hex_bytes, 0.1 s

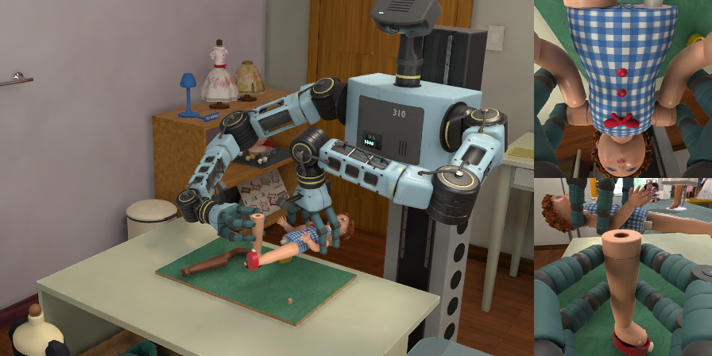R -13 630 1468, 76 0 -65, -65 1 -76, 21, tips 18 -19 130, 19 18 130, -19 16 130, -19 -17 130. L 118 611 1394, 9 98 16, -57 -8 82, 95, tips 19 55 131, 19 -57 131, -19 -54 131, -19 53 131. Base. Camera 733, 1 32 95, 100 -2 0

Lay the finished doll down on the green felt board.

7E48037FF800800800F0780080080080080080080080080080080080080080080080080080047F800800800800800800800800800800800800800800800
